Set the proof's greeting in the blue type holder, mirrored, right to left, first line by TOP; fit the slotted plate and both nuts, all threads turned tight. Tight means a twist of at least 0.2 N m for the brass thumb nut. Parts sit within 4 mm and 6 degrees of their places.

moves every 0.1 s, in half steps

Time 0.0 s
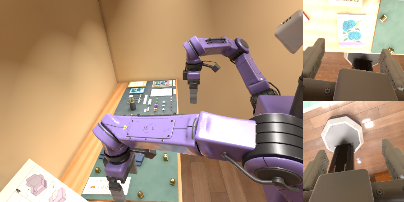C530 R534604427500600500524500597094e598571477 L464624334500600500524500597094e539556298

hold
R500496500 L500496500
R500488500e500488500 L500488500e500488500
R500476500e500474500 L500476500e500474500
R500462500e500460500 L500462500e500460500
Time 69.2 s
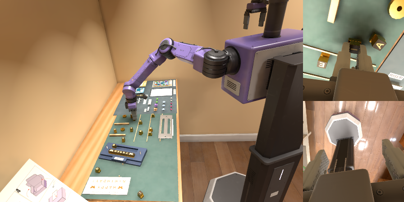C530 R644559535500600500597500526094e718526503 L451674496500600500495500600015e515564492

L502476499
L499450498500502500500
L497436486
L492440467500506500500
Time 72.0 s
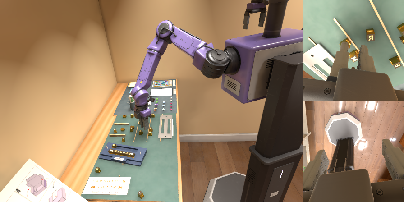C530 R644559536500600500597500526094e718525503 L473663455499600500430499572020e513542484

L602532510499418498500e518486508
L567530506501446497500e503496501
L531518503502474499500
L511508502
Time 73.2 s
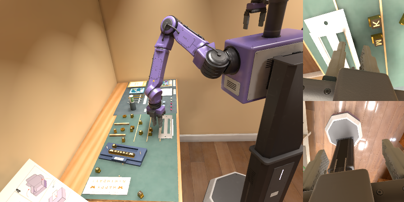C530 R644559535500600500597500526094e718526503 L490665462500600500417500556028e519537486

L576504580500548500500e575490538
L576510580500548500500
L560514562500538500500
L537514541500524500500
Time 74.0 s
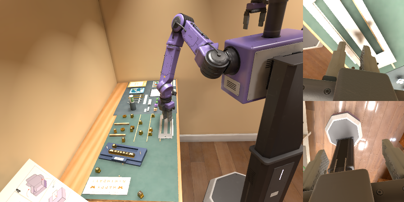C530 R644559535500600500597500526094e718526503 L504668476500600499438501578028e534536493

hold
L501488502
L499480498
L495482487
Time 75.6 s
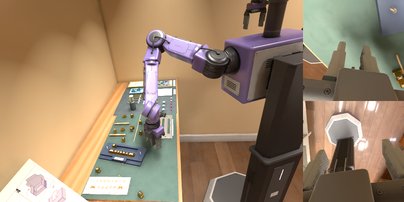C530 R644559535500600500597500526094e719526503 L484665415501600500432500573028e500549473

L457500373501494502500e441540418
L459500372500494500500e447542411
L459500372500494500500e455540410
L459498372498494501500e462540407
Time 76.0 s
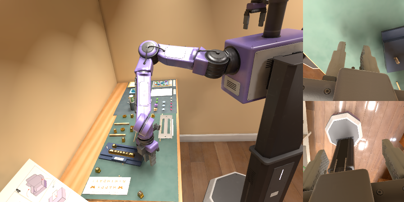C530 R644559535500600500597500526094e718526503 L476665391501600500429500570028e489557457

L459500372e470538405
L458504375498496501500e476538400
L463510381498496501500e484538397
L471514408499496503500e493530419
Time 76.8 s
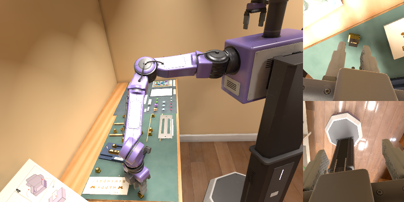C530 R644559535500600500597500526094e718526503 L467668362500600500426500567028e484567430

hold
hold
L500490500500500500505
L501480502
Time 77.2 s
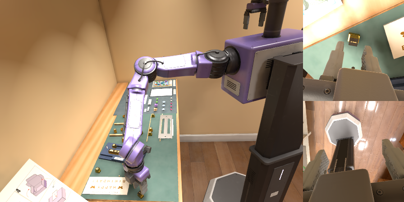C530 R644559535500600500597500526094e718526503 L467667362500600500426500567033e484567431

L498480516502498499500
L495490536502494499500
L488498575500488500500
L482500610500484500500
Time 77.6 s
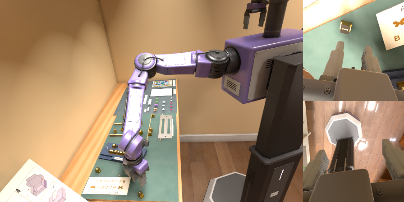C530 R644559535500600500597500526094e718526503 L465665371500600500423500564033e484565437

L478500633500480500500
L477500640500480500500e524472600
L477500642500478500500
L477500642500478500500
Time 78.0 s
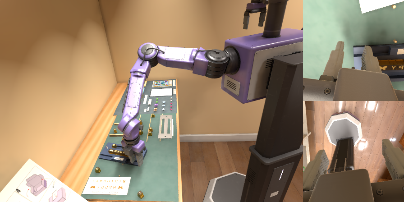C530 R644559536500600500597500526094e718525503 L461665397500600500415500552033e488559455

L477500640502478499500
L477500640502480499500e544478580
L477500640500480500500e547484576
L477500642500478500500e546492570
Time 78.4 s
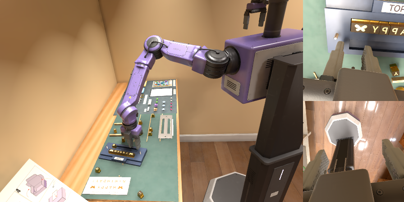C530 R644559535500600500597500526094e718526503 L457665424500600500408500540033e496555470

L477500642500478500500e545492560
L477500640502478499500e545498556
L477500640502478499500e543502550
L477500640502478499500e541508546
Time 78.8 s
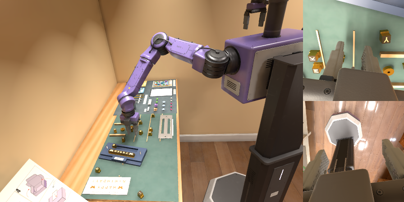C530 R644559535500600500597500526094e718526503 L452665451500600500404500527033e505554482

L478504637500480500500e537516541
L479510630500480500500e533522535
L483514601500484500500e519526523
L489512566500488500500e511518513
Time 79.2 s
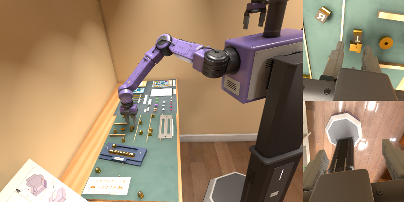C530 R644559536500600500597500526094e719526503 L449667473500600499401500515033e511558488

L495508532e505514507
hold
hold
L499500498
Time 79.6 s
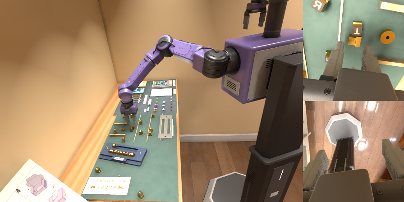C530 R644559535500600500597500526094e718526503 L448668475500600500401500514033e512560489

hold
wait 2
L497512499500496500500
L498524501501492502500
L498534501501492502500
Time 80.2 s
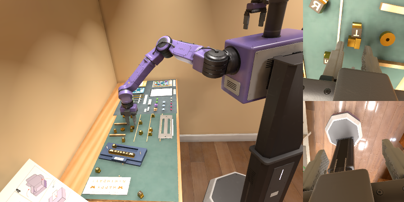C530 R644559535500600500597500526094e718526503 L448670475500600500401500511033e511561489

L500534500
L500526500
L500516500502500499467
hold
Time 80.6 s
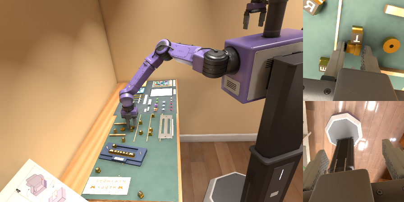C530 R644559535500600500597500526094e718526503 L448675476500600500400500510022e510564488

hold
hold
L500500500
L500478500
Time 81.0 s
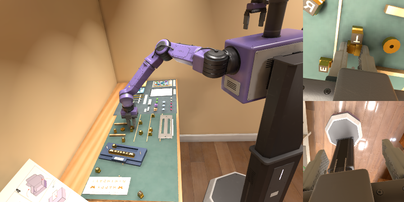C530 R644559535500600500597500526094e718526503 L448675476500600501400500510022e509564488

L500454500
L501448497
L509460490498504501500e516474509
L528478466498518501500e513476506
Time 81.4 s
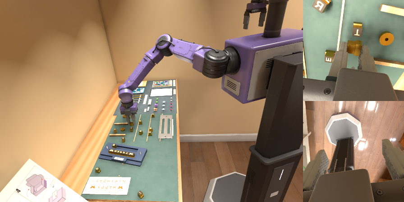C530 R644559535500600500597500526094e718526503 L449667474500600500401499511022e511558489

L547492439500536500500e509472501
L565498408499550498500e501464491
L581500392499560498500e494464485
L588500383499564498500e488468479
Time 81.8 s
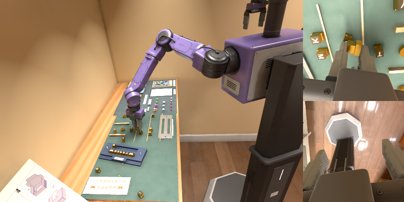C530 R644559536500600500597500526094e718525503 L459666460500600500407500538022e512552488

L590500382500566500500e482476475
L588500383500564500500e477488474
L582502391499562498500e476500477
L564516415499548498500e474518482
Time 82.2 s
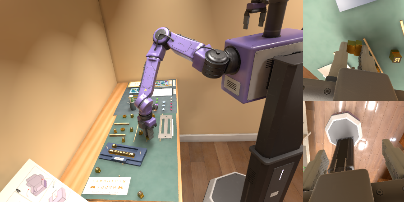C530 R644559535500600500597500526094e718525503 L477667436500600501433500575022e508549483

L541530446497532499500e475530486
L520536473498516501500e478530487
L507532491e487524494
L500524500500502500500
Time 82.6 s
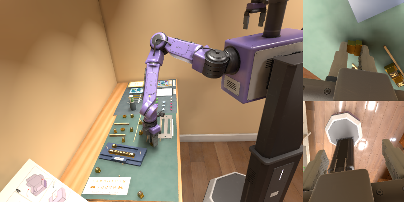C530 R644559535500600500597500526094e719526503 L481673431500600500441500581022e504554481

L499518503
L500512500
L500508500
hold
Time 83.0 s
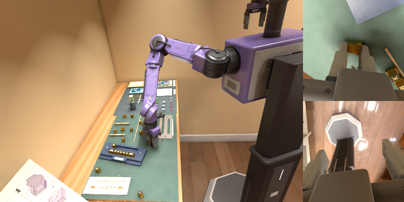C530 R644559535500600500597500526094e718525503 L481675431500600500442500581022e503556480

L500506500
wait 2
L500506500502500499510
L500506500502500499509
hold
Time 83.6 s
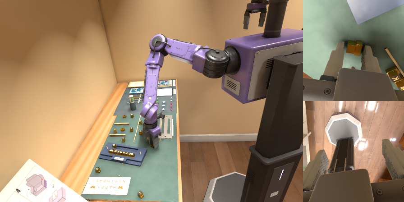C530 R644559535500600500597500526094e718526503 L481675431500600500442500581031e503556480

hold
Le493484488
Le478460459
L500498500e464442428
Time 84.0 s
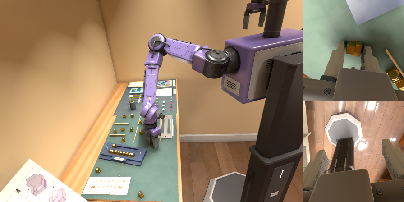C530 R644559536500600500597500526094e718526503 L481675431500600500442500581031e501553477

Le462438412
Le466444406
Le473452401
Le477460402
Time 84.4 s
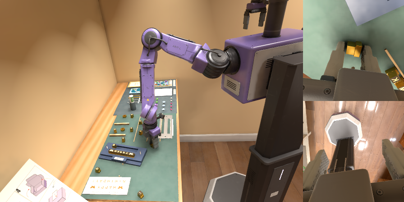C530 R644559535500600500597500526094e718525503 L481675431500600500442500581031e494543460

Le483470406
Le488478413
Le492484424
Le495490438
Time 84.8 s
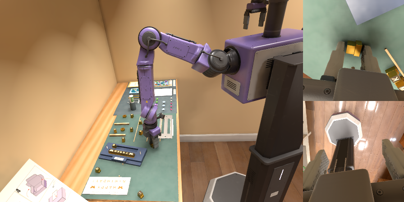C530 R644559535500600500597500526094e718526503 L481675431500600500442500581031e492538443

Le497494454
L501500502e500498466
Le500498472
hold
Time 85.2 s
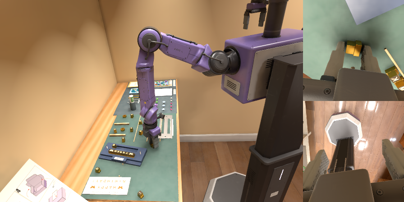C530 R644559535500600500597500526094e718526503 L481675431500600500442500581031e492537435

Le499500487
hold
Le499500487
hold
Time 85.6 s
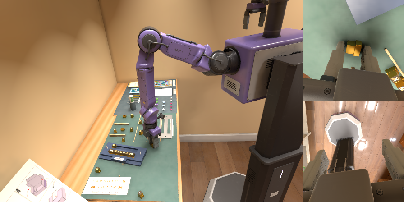C530 R644559535500600500597500526094e718525503 L481675431500600500442500581031e491537433

hold
L500498500e502498493
L500478500e512478493
L500454500
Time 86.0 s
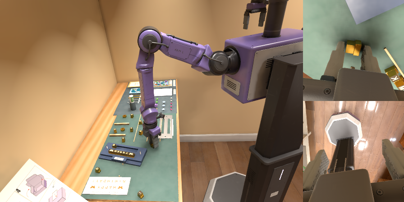C530 R644559535500600500597500526094e719526503 L481674431500600500442500581031e492536432

L500450500
L501462497498502501500
L502480495496512506500
L499492492492526512500
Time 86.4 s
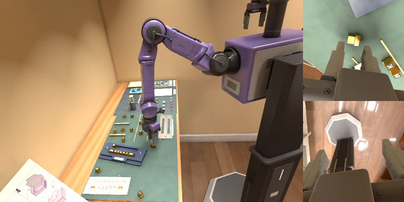C530 R644559535500600500597500526094e718526503 L481667431499600499444500583031e496529433

L499500487489544521500
L498500484486558529500
L501498485488568537500e497506514
L499496485492570540500e491514527
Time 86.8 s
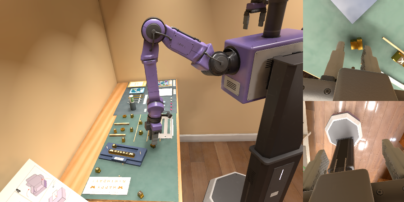C530 R644559535500600500597500526094e718526503 L481667428480598495475500597031e496529435

L500496489496570540500e484528536
L500496494500570539500e478542532
L500498496506570538500
L500496496511570539500
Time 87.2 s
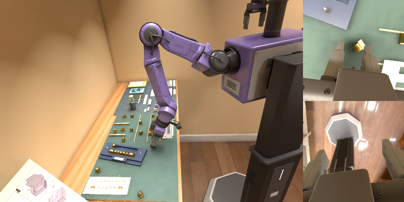C530 R644559536500600500597500526094e719525503 L481666426457590509521500598031e493536440

L505494496517570538500
L506494498521570537500
L508498499524570534500
L510502498524566529500
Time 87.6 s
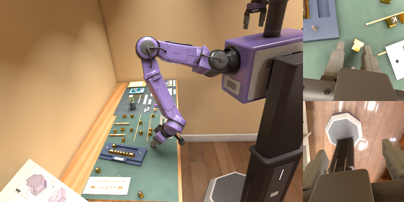C530 R644559535500600500597500526094e719525503 L482665426449575541562500578031e487548432

L510506498521552522500
L508508499516536513500
L507508502509518507500
hold
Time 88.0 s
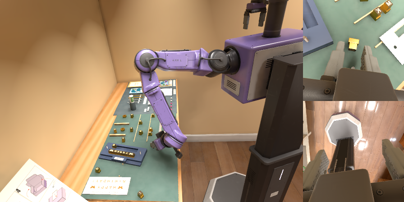C530 R644559535500600500597500526094e719525503 L483667425455565561581500559031e485557424

hold
hold
hold
L492512507500502500500
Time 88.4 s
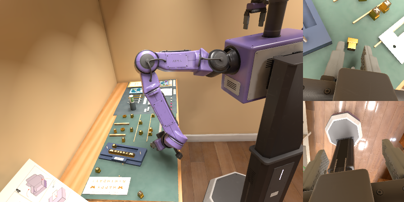C530 R644559535500600500597500526094e719525503 L483667425455564562581500559031e485558424

L485524517
L483530522
L486528520
L491522514
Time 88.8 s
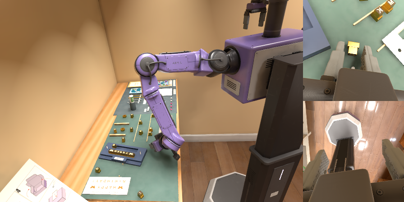C530 R644559535500600500597500526094e719525503 L481671428455564562581500558031e485560423

L493516509
hold
L499504503499500498469
hold
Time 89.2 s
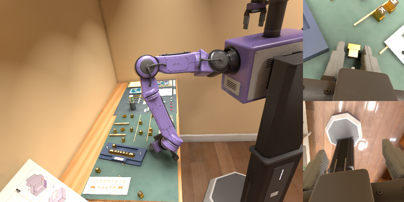C530 R644559535500600500597500526094e719525503 L480674430456564562581500558018e485561422

L500500500
hold
L500496500
L500474500
L500454500
